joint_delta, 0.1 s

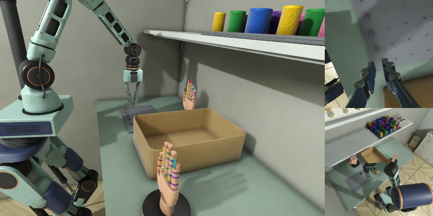R joints -29 21 -3 118 1 42 105, 401 182 149, 0 -1 -100, 98 18 -1, 18. Torso joints 350. Base. Camera 377 -792 531, 18 90 -39, 98 -17 6

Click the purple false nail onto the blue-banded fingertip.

R471555530494490447563500 T501
